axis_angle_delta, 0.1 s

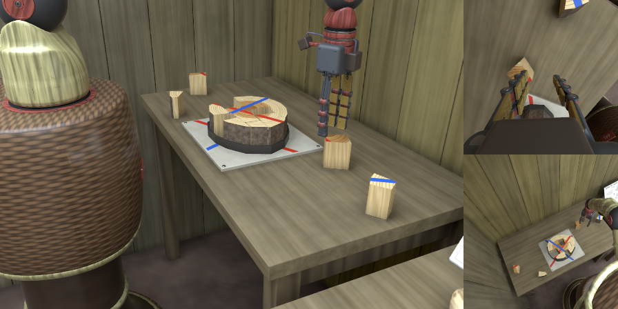R 623 -67 130, -1 1 -100, -76 -65 0, 52. Base. Camera 258 -904 497, 15 88 -44, 98 -17 -1

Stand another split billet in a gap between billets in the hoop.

position: 1.5 -5.4 -0.1; rotation: -0.15 -0.05 -0.99 3.0
base: 0.0 0.0 0.0
